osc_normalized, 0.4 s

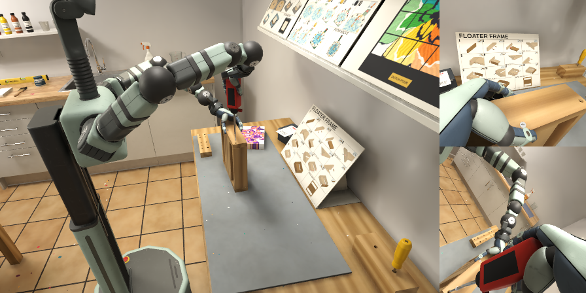R 529 -146 464, -2 16 -99, -10 98 16, 25, tips -16 18 97, 20 51 103, 6 61 105, -11 60 102. L 570 -39 249, -15 -77 -62, -99 11 11, 50, tips 12 -7 105, 17 -71 105, 2 -68 105, -10 -69 102. Base. Camera 224 -1018 816, 24 82 -53, 95 -32 -7

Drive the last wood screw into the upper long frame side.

[0.001, 0.001, -0.020, 0.000, 0.000, 0.000, 0.75, 0.000, 0.000, 0.000, 0.000, 0.000, 0.000, 0.000, 0.000, 0.000, 0.000, 0.000, 0.000, 0.000, 0.000, 0.000, 0.000, 0.000, 0.000, 0.13, 0.000, 0.000, 0.000, 0.000, 0.000, 0.000, 0.000, 0.000, 0.000, 0.000, 0.000, 0.000, 0.000, 0.000, 0.000]
